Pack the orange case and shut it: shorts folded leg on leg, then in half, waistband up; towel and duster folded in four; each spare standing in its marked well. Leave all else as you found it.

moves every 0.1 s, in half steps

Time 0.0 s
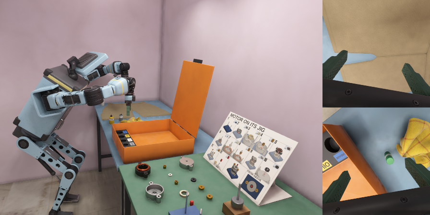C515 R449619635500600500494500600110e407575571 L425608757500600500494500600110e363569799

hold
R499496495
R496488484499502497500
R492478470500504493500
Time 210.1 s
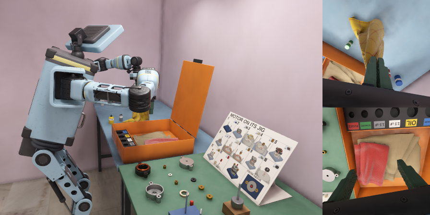C515 R484593566500600500449500586081e479556490 L461586683509599492572499569003e385546710

L501446503493482496500e490478501
L500444504494482494500e490476501
L500444504495482493500e490480501
L501446503493482492500e490484501
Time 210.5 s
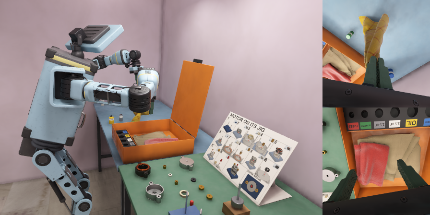C515 R484593566500600500449500586081e479556490 L461574684515598489562499578003e383541711

L504444505493482492500
L503446506494484490500
L506446506494484490500
L506444506495484488500
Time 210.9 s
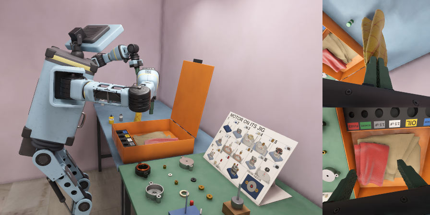C515 R484594566500600500449500586081e479556490 L463562685524596487552499586003e381538711

L507444508495484488500
L507444508493482489500
L508444509493482489500
L508446509495484488500e495476497
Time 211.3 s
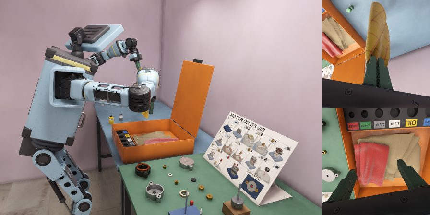C515 R484593566500600500449500586081e479556490 L464550687533593487540499592003e380535711

L510444510495484488500
L510444510494482490500
L508452509494484490500
L507458508496488491500
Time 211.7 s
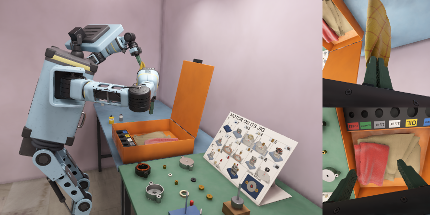C515 R484594566500600500449500586081e479555490 L466539689542590488529500596003e380531710

L505468507497490494500
L504476505499492495500
hold
L502496501
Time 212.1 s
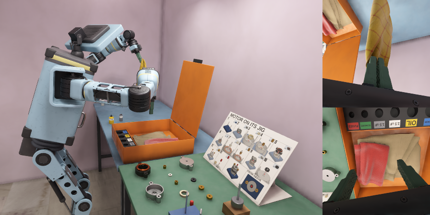C515 R484593566500600500449500586081e479555490 L467535690545588489525500597003e380529709

hold
hold
hold
hold
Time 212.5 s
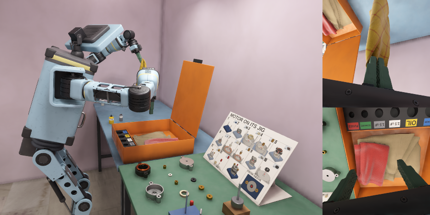C515 R484593566500600500449500586081e479555490 L467535690545588489525500597003e380529709

hold
hold
hold
hold
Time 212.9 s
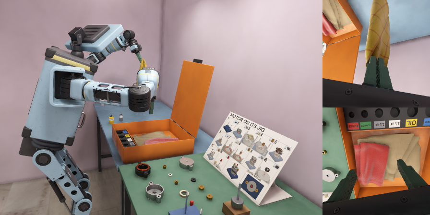C515 R484593566500600500449500586081e479555490 L467535690545588489525500597003e380529709

hold
hold
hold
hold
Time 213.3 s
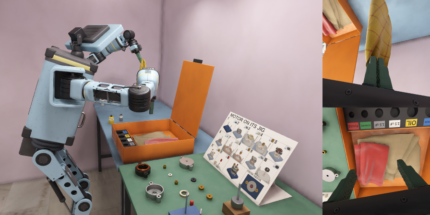C515 R484593566500600500449500586081e479555490 L467535690545588489525500597003e380529709

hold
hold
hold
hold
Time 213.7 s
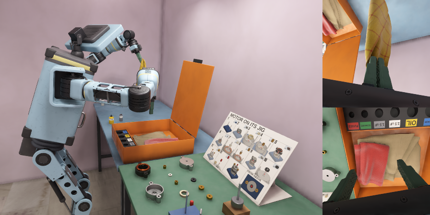C515 R484593566500600500449500586081e479555490 L467535690545588489525500597003e380529709

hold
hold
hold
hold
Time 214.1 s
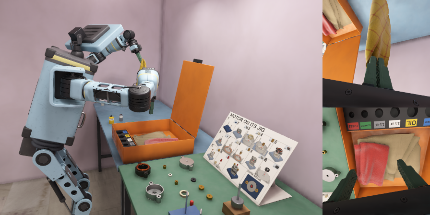C515 R484593566500600500449500586081e479555490 L467535690545588489525500597003e380529709

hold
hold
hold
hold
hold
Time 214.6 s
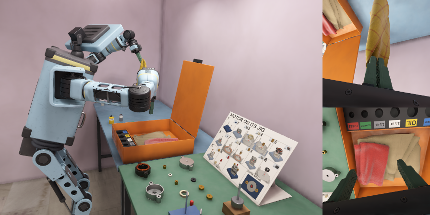C515 R484593566500600500449500586081e479555490 L467535690545588489525500597003e380529709

R499500506501498498500 L499500502502504501500
R495500513504494498500 L498500503503508502500
R493500521505492496500 L498502503505512503500
R491500527507490492500 L497502505508514502500
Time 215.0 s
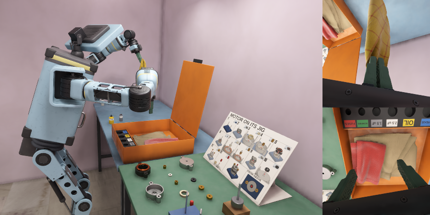C515 R483593569502600503445499584081e479556492 L466535691543589488531497595003e380529709

R490500533508488491500 L496502507510518503500
R490500538509486492500 L496502507511522504500
R489500540509486492500 L496502507512524502500
R489500540509486492500 L495502509512524502500
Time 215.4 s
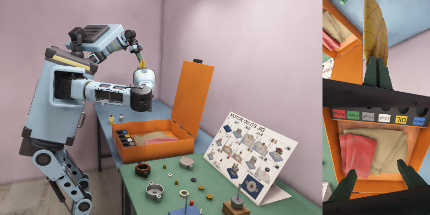C515 R481593577508599510437497578081e480557496 L466536692540591489546490588003e382529709

R487500539508486491500e507496520 L495502509511522504500
R487500539508486491500 L495502509513522505500e507492495
R489498540510486490500 L496502507514524503500e502490497
R489496540510486490500 L496498507512524502500
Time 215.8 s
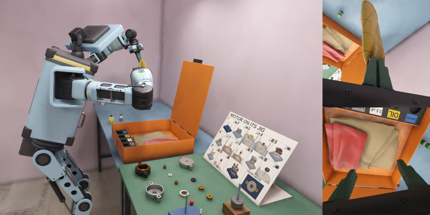C515 R478593585514597518429497570081e481556500 L465536694535593492562484577003e383528708

R488500537509486492500 L495504509511522504500
R488500537509486492500 L497504510511522504500
R490500538510486490500 L498502508512524502500
R489500540510486490500 L496502507512524502500
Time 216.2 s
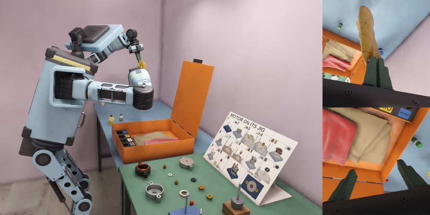C515 R476593594519595527422498562081e482557505 L464537696531595494574479564003e384527707

R488498537508486491500 L495502509511522504500
R487498539508484491500 L495502509513522505500
R488500537509486492500 L498502508514522503500
R488500537509486492500 L498500508512522502500
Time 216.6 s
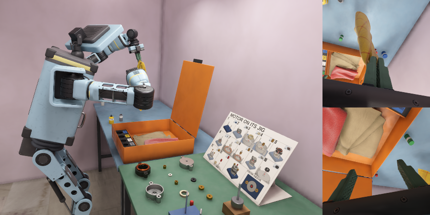C515 R473593602521591535415500553081e482558510 L463537698528596498584476548003e385527707

R488498537511488493500 L496500507510524503500
R488498537512490495500 L496500507510524503500
R486498536511490497500 L498502508511524501500
R488498537511490497500 L498502508511524501500
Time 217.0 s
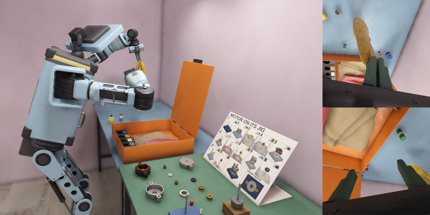C515 R470592610521588543411499546081e482560513 L462537699526597501592475530003e385527707

R487498539512490495500 L496502507511524501500e496492500
R486498536512490495500 L497502505511524501500e491488500
R486498536511490497500 L496500507511524501500e491488500
R486500536509490496500 L498500508510524503500e494494499
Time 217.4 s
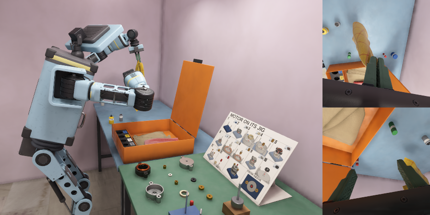C515 R467592618520583552408498539081e481563517 L461538701525597504596475511003e384525707

R488498537510492494500e499502518 L498498508509524500500e496494500
R488498537512492495500 L498502508511524501500
R487496534511490497500 L496500507511524501500
R486502533511490497500 L499502506510524503500
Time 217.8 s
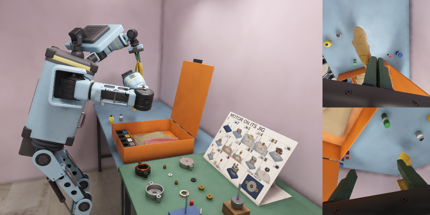C515 R465592625519578560405498533081e481564521 L461538702524597506597476491003e383525707

R487498534511490497500 L499500506508524502500
R487498534511490497500 L499502506511524501500
R488498537512490495500 L498502508511524501500
R486498536512490495500 L499500506511524501500
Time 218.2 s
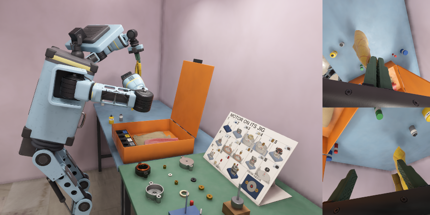C515 R462591633516572567403498525081e480567525 L461538704524597509594479472003e383525707

R487498534511490497500 L497500505511524501500
R486498533511490497500 L497500505511524501500
R486498533509490496500 L499502506510524503500
R488498533509490496500 L499500506510524503500
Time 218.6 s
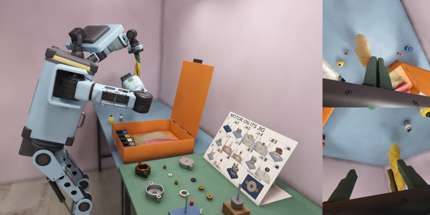C515 R459591641513567573402499518081e479569529 L460538705525596512587483454003e382526707

R489498531511492497500e498504512 L499500506509522500500
R491498525509492496500e497504510 L500500504507520500500e492496502
R492498518506494497500e498506508 L498500503506514501500
R495500513505496499500 L499500502503508502500
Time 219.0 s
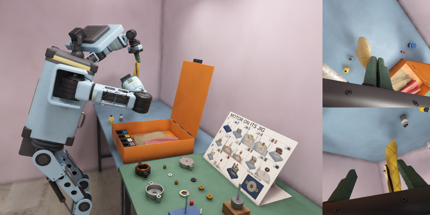C515 R457591645510562578401500513081e478570531 L460538706526596514581487443003e381525708

R496502507 L499502502502504501500
L500498500
hold
hold
hold
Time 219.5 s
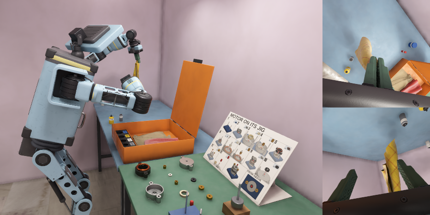C515 R457591646510561578401500512081e478571532 L460538706526596514580487442003e381525708

hold
hold
hold
hold
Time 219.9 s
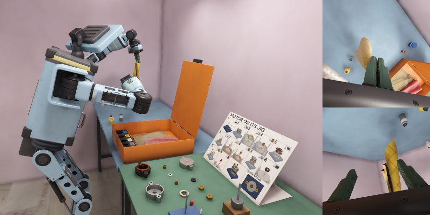C515 R457591646510561578401500512081e478571532 L460538706526596514580487442003e381525708

hold
hold
hold
hold
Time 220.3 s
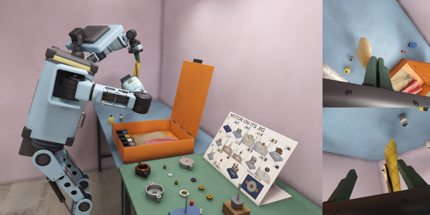C515 R457591646510561578401500512081e478571532 L460538706526596514580487442003e381525708

hold
hold
hold
hold
